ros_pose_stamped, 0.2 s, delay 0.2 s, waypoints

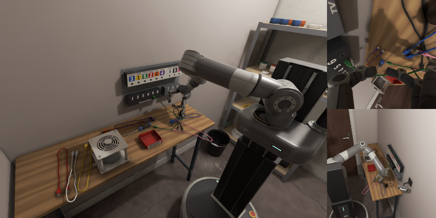R 111 -588 958, 63 -27 -72, -27 80 -53, 22, tips 0 -24 158, 30 122 159, 0 21 160, -30 124 157. Base. Camera 784 146 1562, -53 -64 -55, -80 60 7
pose: {position: {x: 0.1106, y: -0.5879, z: 0.9581}, orientation: {x: -0.221, y: 0.902, z: -0.222, w: 0.297}}
gripper: {position: 0.0216}
thumb: {thumb_x: 0.0000, thumb_y: -0.0237, thumb_z: 0.1578}
index: {index_x: 0.0303, index_y: 0.1225, index_z: 0.1590}
middle: {middle_x: 0.0000, middle_y: 0.0212, middle_z: 0.1597}
ring: {ring_x: -0.0303, ring_y: 0.1244, ring_z: 0.1569}
base: {forward: 0.0000, left: 0.0000, turn_left: 0.000}

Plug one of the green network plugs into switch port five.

pose: {position: {x: 0.1005, y: -0.5770, z: 0.9495}, orientation: {x: -0.166, y: 0.948, z: -0.114, w: 0.244}}
gripper: {position: 0.0214}
thumb: {thumb_x: 0.0000, thumb_y: -0.0238, thumb_z: 0.1577}
index: {index_x: 0.0303, index_y: 0.1251, index_z: 0.1565}
middle: {middle_x: 0.0000, middle_y: 0.0204, middle_z: 0.1597}
ring: {ring_x: -0.0303, ring_y: 0.1251, ring_z: 0.1563}
base: {forward: 0.0003, left: 0.0000, turn_left: 0.000}
